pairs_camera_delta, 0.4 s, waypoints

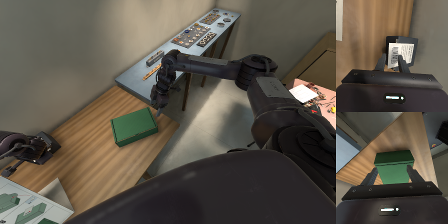R -72 -21 698, -33 65 69, 40 75 -52, 84. L -603 197 601, -58 32 75, -66 -73 -20, 34. Base. Camera 696, 0 -57 -82

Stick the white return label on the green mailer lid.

R: position x=+0 y=+0 z=+0 rotation rx=-0.1 ry=-0.1 rz=+0.0 | L: position x=-9 y=-9 z=-1 rotation rx=+0.1 ry=+0.1 rz=+0.0 | base forward=+0 left=+0 turn_left=+0.0
